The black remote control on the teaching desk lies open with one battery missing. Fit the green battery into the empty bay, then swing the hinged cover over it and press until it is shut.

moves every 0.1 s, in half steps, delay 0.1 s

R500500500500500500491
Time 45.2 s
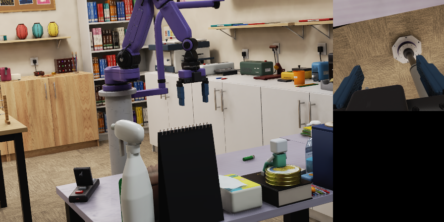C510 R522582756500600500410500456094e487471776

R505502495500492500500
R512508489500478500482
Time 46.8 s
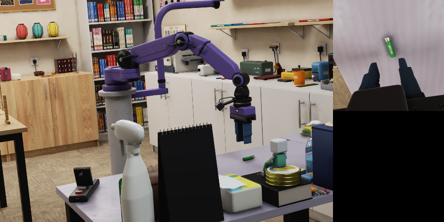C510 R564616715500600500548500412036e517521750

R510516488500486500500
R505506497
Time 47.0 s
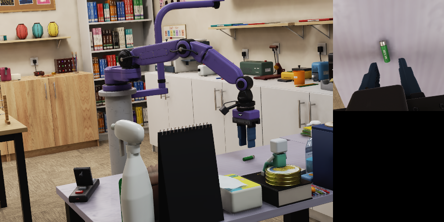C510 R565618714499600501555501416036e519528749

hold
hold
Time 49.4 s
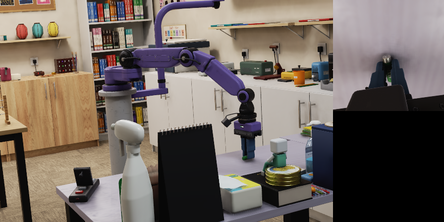C510 R566628716500600500555500417014e521537751

R447444482500520500500
R423440473500528500500
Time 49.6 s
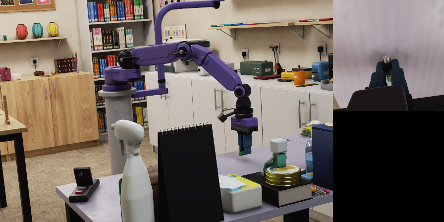C510 R562623715500600500550500414014e519530749

R408446468500534500500
R399456463500540500500
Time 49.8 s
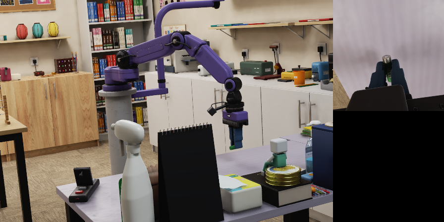C510 R553616711500600500540500408014e514520747

R395466464500544502500
R390472463500548502500
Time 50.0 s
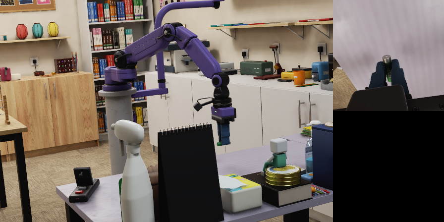C510 R541612707501600500525499403014e507512744

R390478461500552500500
R390482459502556500500
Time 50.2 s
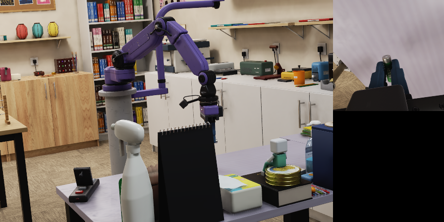C510 R529609703500600500506499400014e499506741

R390484461502558502500
R390488461500558502500
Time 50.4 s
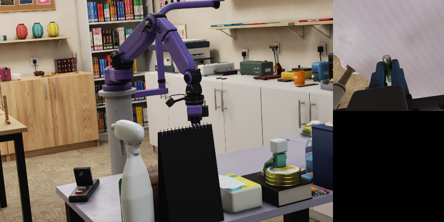C510 R517607699500600500484500401014e492502738

R390490461500560500500
R388492461500562500500
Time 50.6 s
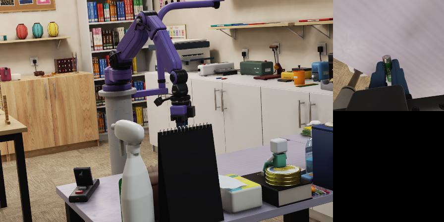C510 R505606694500600500462500408014e484500735

R390492461500562500500
R390494459500560502500
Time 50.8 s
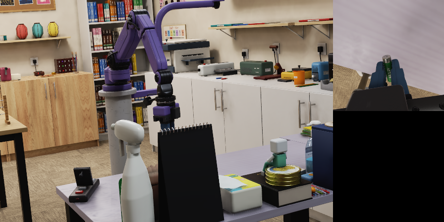C510 R492605690500600500441500419014e476498732

R388496459500560502500
R388496461500558500500
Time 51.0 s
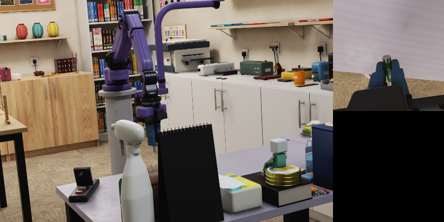C510 R480604686500600500424500435014e468497730

R388498461500554500500
R390500459500552500500
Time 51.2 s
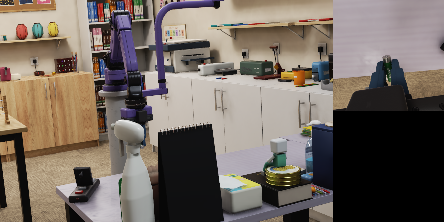C510 R467604681500600500411501454014e460498728

R390502459498550500500
R390504461498546502500
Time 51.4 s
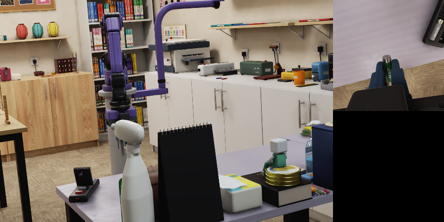C510 R455604677501600500404501472014e453499725

R390508463500540502500
R401512465500534500500
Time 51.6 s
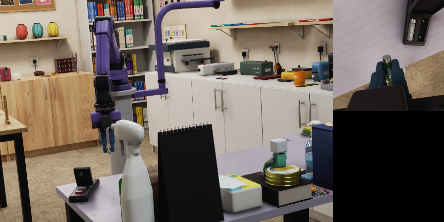C510 R443604673500600500401500489014e445502724

R416512470500528500500
R441510479500520500500
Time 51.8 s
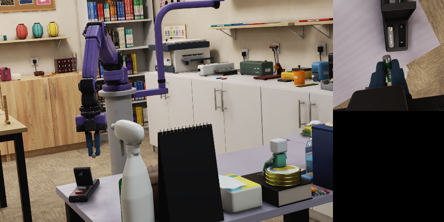C510 R432606669500600500400500501014e438506722

R465508487498514500500
R484504493
